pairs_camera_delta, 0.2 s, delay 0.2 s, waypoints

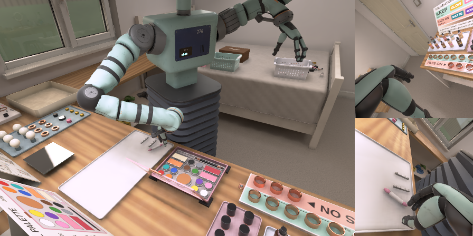R -62 109 945, 4 84 53, -39 -48 79, 20, tips 12 23 105, 20 55 105, 6 56 105. L 397 -226 759, 4 85 53, -52 -44 73, 81, tips 13 10 103, 18 -89 104, 3 -90 105. Base. Camera 642, -4 -84 -53

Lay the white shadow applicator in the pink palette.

R: position x=-31 y=-9 z=+12 rotation rx=-0.3 ry=-8.6 rz=-4.9 grip=-1 thumb thumb_x=+0 thumb_y=+0 thumb_z=+0 index index_x=+0 index_y=+0 index_z=+0 middle middle_x=+0 middle_y=+0 middle_z=+0 | L: position x=+0 y=+0 z=+0 rotation rx=+0.2 ry=+0.0 rz=-0.2 | base forward=+0 left=+0 turn_left=+0.1
